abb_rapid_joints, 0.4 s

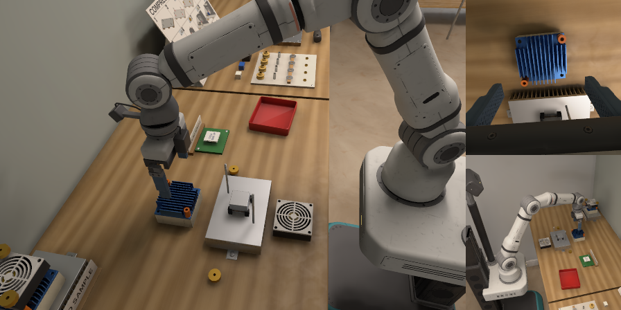R joints -24 29 83 -1 68 21, 593 237 140, 1 -1 -100, 6 -100 1, 102. Torso joints 360. Camera 324 642 650, 22 -67 -71, -96 -26 -6
MoveAbsJ [-24.2,28.5,82.9,-0.6,68.4,21.1], vmax, fine, tool0;
g_MoveTo 101.6;
Set_torso [359.6];

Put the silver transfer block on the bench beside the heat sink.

MoveAbsJ [-27.2,16.0,96.1,-0.6,68.3,24.2], vmax, fine, tool0;
g_MoveTo 53.8;
